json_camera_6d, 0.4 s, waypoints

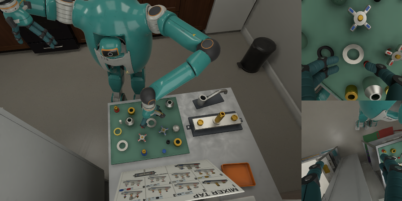R -479 -245 715, 1 50 86, 99 10 -8, 126, tips 0 -75 146, 12 74 147, -12 74 147. L -6 99 909, 1 50 87, -54 73 -42, 55, tips 0 37 134, 12 -35 135, -12 -35 135. Base. Camera 877, -1 -50 -86
{"right": {"position": [-0.479, -0.245, 0.715], "rotation": [0.127, -0.859, 0.497, 0.992, 0.103, -0.076], "gripper": 0.126, "thumb": [0.000, -0.075, 0.146], "index": [0.012, 0.074, 0.147], "middle": [-0.012, 0.074, 0.147]}, "left": {"position": [-0.006, 0.099, 0.909], "rotation": [0.844, 0.458, -0.279, -0.537, 0.734, -0.416], "gripper": 0.055, "thumb": [0.000, 0.037, 0.134], "index": [0.012, -0.035, 0.135], "middle": [-0.012, -0.035, 0.135]}, "base": [0.000, 0.000, 0.000]}

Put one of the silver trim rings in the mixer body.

{"right": {"position": [-0.479, -0.245, 0.715], "rotation": [0.127, -0.858, 0.497, 0.992, 0.103, -0.076], "gripper": 0.126, "thumb": [0.000, -0.075, 0.146], "index": [0.012, 0.074, 0.147], "middle": [-0.012, 0.074, 0.147]}, "left": {"position": [0.000, 0.110, 0.909], "rotation": [0.999, -0.039, 0.007, 0.037, 0.861, -0.507], "gripper": 0.055, "thumb": [0.000, 0.037, 0.134], "index": [0.012, -0.035, 0.135], "middle": [-0.012, -0.035, 0.135]}, "base": [0.000, 0.000, 0.001]}
